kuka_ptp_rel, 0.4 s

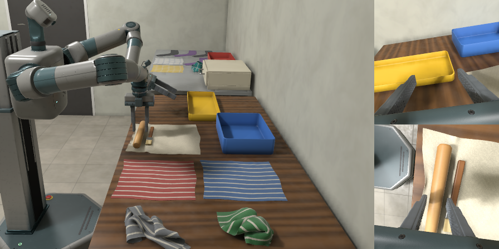R joints 108 27 -109 117 -81 73 -4, 509 -87 41, 0 0 -100, 100 -1 0, 46. L joints 113 39 -125 135 -156 79 115, 658 183 130, 88 -1 -47, -1 -100 0, 100. Torso joints 569. Base. Camera 689 -1604 676, 2 93 -37, 100 -1 2

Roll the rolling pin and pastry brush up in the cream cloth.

R: PTP_REL {A1 -1.23, A2 0.01, A3 -0.65, A4 0.25, A5 -1.65, A6 -0.67, A7 0.56}
